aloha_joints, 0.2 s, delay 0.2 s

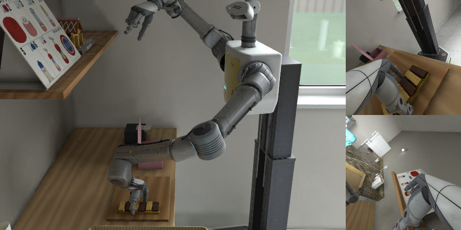R joints 127 53 -82 119 70 -51 59, 558 100 1510, 46 14 -87, 53 75 40, 68, tips 9 -6 134, 17 108 136, 7 47 80, -10 44 72. L joints 52 54 -67 77 114 -76 -101, 581 314 869, 0 0 -100, 54 84 0, 53, tips 11 -3 134, 16 -98 135, 7 -47 80, -11 -43 71. Torso joints 845. Base. Camera 662 1626 1784, -15 -92 -37, -99 17 -1
[0.916, 0.941, -1.174, 1.341, 1.997, -1.320, -1.757, 0.51, 0.011, -0.003, 0.134, 0.016, -0.098, 0.135, 0.007, -0.047, 0.080, -0.011, -0.043, 0.071, 2.211, 0.922, -1.426, 2.070, 1.227, -0.892, 1.027, 0.65, 0.009, -0.006, 0.134, 0.017, 0.108, 0.136, 0.007, 0.047, 0.080, -0.010, 0.044, 0.072, 0.845, 0.000, 0.000, 0.000]

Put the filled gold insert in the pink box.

[0.916, 0.941, -1.174, 1.342, 1.996, -1.318, -1.756, 0.45, 0.012, -0.008, 0.134, 0.016, -0.093, 0.135, 0.007, -0.047, 0.080, -0.011, -0.043, 0.071, 2.211, 0.922, -1.427, 2.070, 1.227, -0.892, 1.026, 0.65, 0.010, -0.006, 0.134, 0.017, 0.108, 0.136, 0.006, 0.047, 0.080, -0.011, 0.043, 0.072, 0.845, 0.000, 0.000, 0.000]
